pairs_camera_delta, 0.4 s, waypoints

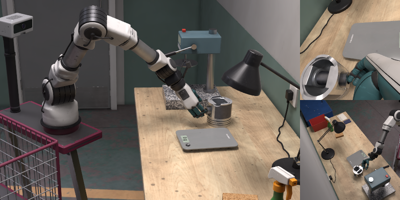R 220 24 2124, 56 35 75, 25 79 -56, 47, tips 15 15 124, 20 77 125, 4 78 125, -12 78 122. Camera 894, 1 -93 -37

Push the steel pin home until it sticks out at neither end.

position x=+3 y=+1 z=+3 rotation rx=+0.2 ry=-0.2 rz=-0.1 grip=+4 thumb thumb_x=+0 thumb_y=+0 thumb_z=+0 index index_x=+2 index_y=+8 index_z=+1 middle middle_x=+0 middle_y=+0 middle_z=+0 ring ring_x=+0 ring_y=+0 ring_z=+0
